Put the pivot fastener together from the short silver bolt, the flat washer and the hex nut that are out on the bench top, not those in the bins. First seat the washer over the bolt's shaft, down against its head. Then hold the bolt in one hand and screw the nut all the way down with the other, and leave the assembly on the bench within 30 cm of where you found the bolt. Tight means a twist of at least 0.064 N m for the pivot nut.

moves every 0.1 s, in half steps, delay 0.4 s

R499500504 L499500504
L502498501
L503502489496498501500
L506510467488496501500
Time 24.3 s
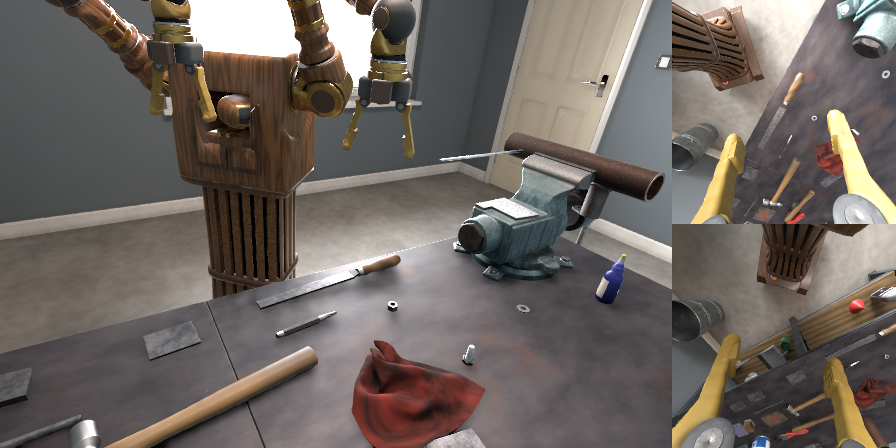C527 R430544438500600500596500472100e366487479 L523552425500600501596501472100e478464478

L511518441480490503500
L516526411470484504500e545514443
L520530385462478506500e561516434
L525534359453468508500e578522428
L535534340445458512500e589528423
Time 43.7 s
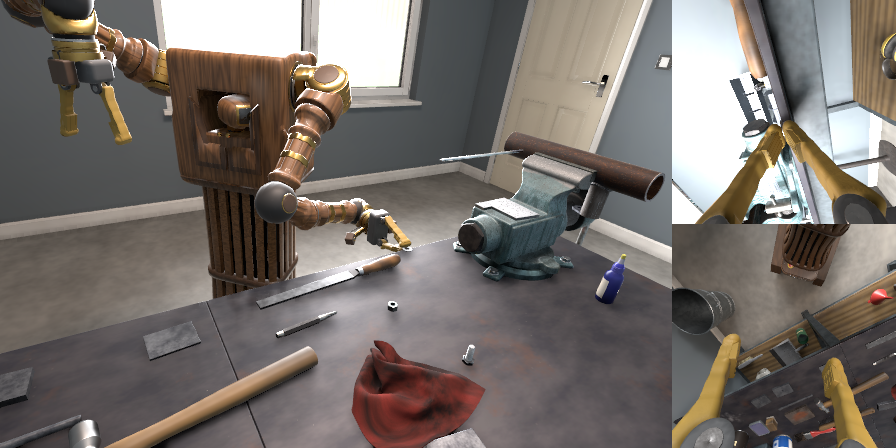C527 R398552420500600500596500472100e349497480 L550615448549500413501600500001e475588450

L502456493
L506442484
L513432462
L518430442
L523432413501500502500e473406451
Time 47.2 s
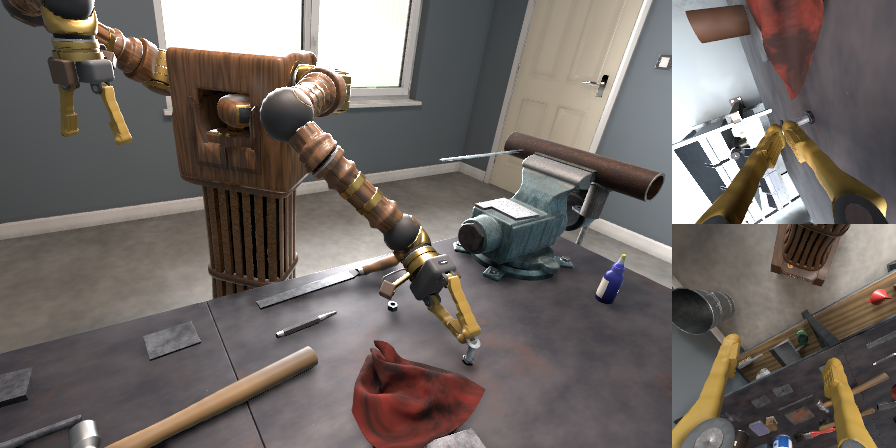C527 R398552420500600500596500472100e349497480 L559605362540536416484593532001e483535428

hold
L501500502
hold
L501502502
L501504502
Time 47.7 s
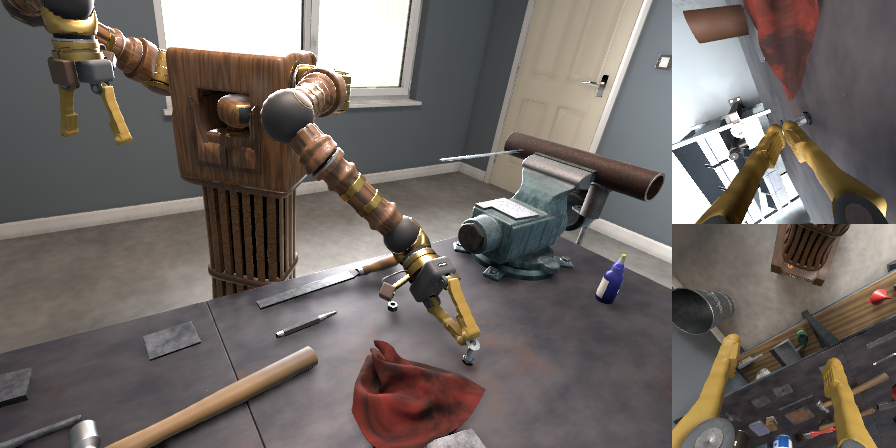C527 R398552420500600500596500472100e349497480 L559606362540536416484593532001e483536428

L501506502
L501508504
L501510504
L501512504e496528501
Le500526500
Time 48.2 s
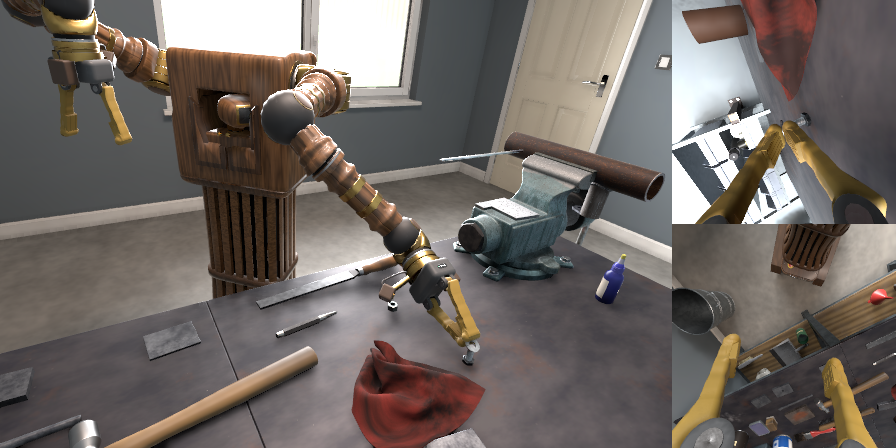C527 R398552420500600500596500472100e349497480 L559606362540536416484593532001e483536428

L501510504
hold
hold
hold
L502502501
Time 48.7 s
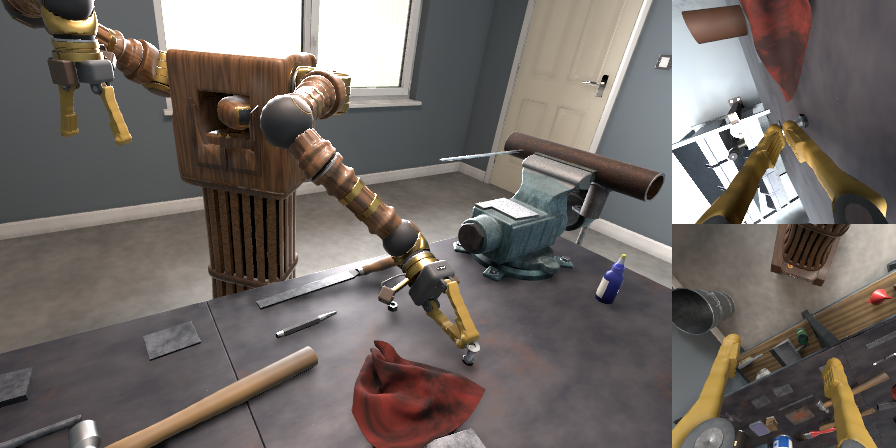C527 R398552420500600500596500472100e349498480 L559607362541535416484594531001e483538428

L503496503
L503492503
L503490503
L502492501
hold
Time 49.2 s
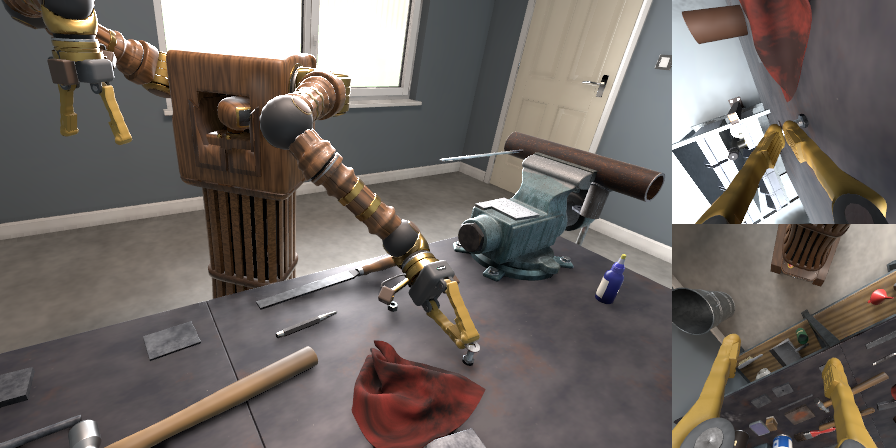C527 R398552420500600500596500472100e349498480 L559607362541535416484594531001e483539428

hold
hold
hold
L502496501
hold
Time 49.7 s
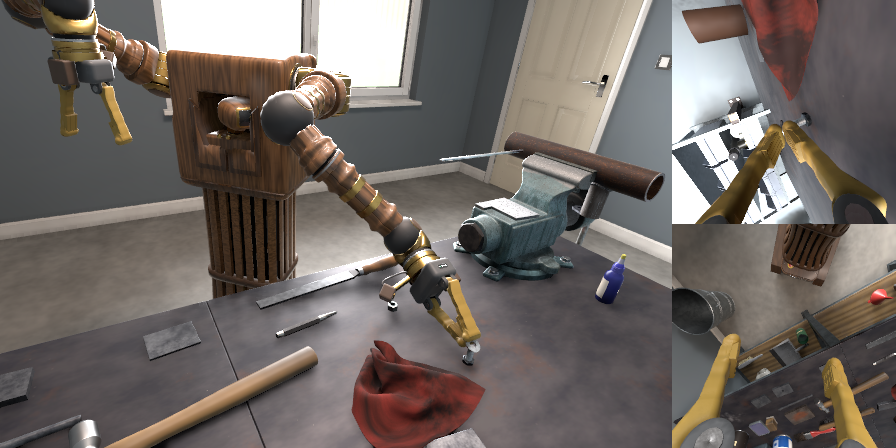C527 R398552420500600500596500472100e349498480 L560606362540536416484593532001e483537428

hold
L501498502
L501500502
L501502502
L501506504
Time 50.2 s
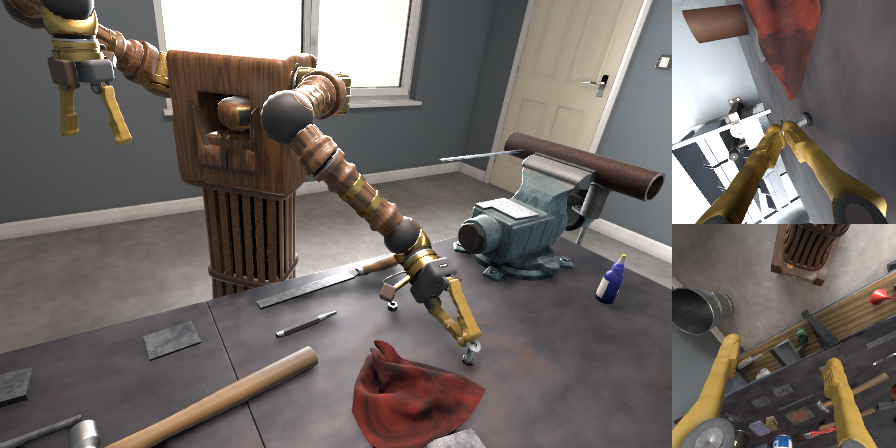C527 R398552420500600500596500472100e349498480 L560606362540536416484593532001e483536428

hold
L501506504
L501506504500500500500
hold
hold
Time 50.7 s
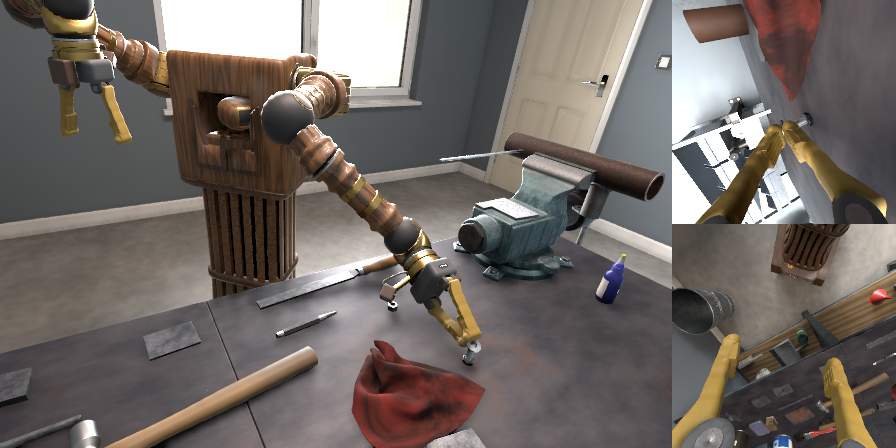C527 R398552420500600500596500472100e349498480 L560606362540536416484593532001e483537428

hold
L501500502
L501496502
L502488501
L501490504
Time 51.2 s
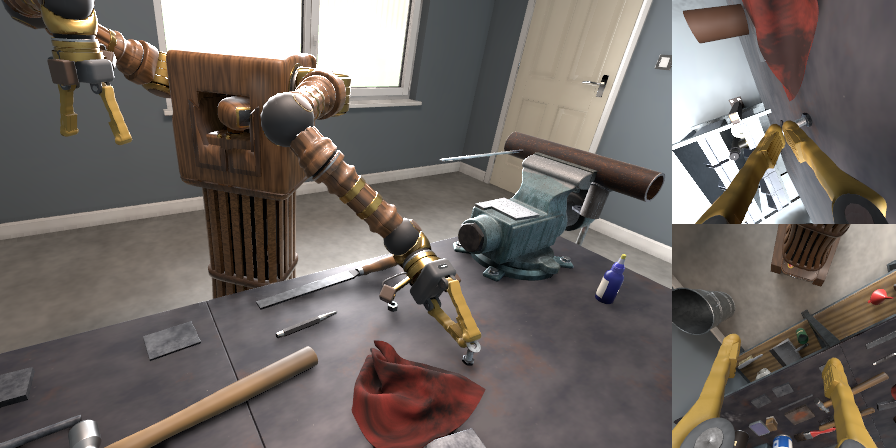C527 R398552420500600500596500472100e349498480 L560606362541535416484594532001e483537428

hold
L501496504
hold
hold
hold
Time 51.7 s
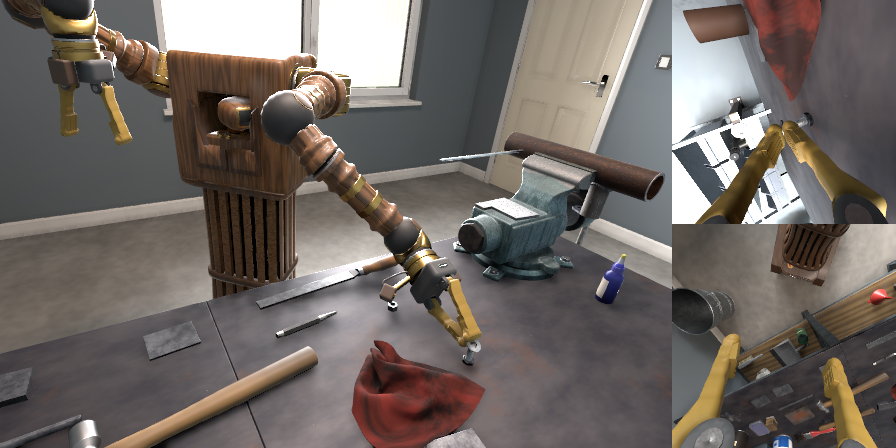C527 R398552420500600500596500472100e349498480 L560606362540536416484593532001e483537428

hold
L501500504
hold
L501504504
L501504504
